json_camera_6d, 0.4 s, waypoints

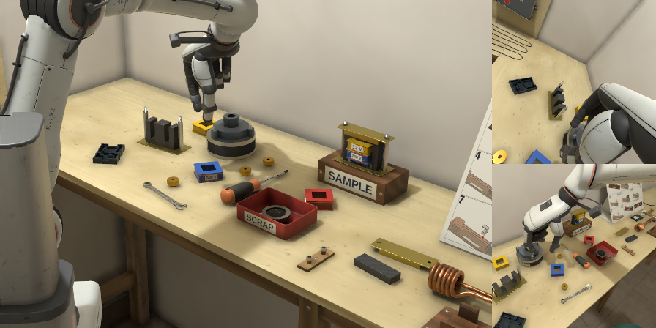R -94 -119 1771, 1 89 45, -38 -42 83, 22, tips 21 36 177, 22 97 178, 9 62 105, -14 57 93, -30 55 84. Base. Camera 799, 1 -90 -43
{"arm": {"position": [-0.094, -0.119, 1.771], "rotation": [-0.925, 0.181, -0.334, -0.379, -0.416, 0.827], "gripper": 0.022, "thumb": [0.021, 0.036, 0.177], "index": [0.022, 0.097, 0.178], "middle": [0.009, 0.062, 0.105], "ring": [-0.014, 0.057, 0.093], "little": [-0.030, 0.055, 0.084]}, "base": [0.000, 0.000, 0.000]}

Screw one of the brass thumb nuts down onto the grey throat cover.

{"arm": {"position": [-0.130, -0.093, 1.721], "rotation": [-0.645, 0.334, -0.687, -0.764, -0.285, 0.579], "gripper": 0.022, "thumb": [0.021, 0.036, 0.177], "index": [0.021, 0.097, 0.178], "middle": [0.009, 0.061, 0.104], "ring": [-0.014, 0.057, 0.093], "little": [-0.030, 0.056, 0.084]}, "base": [0.000, 0.000, 0.000]}
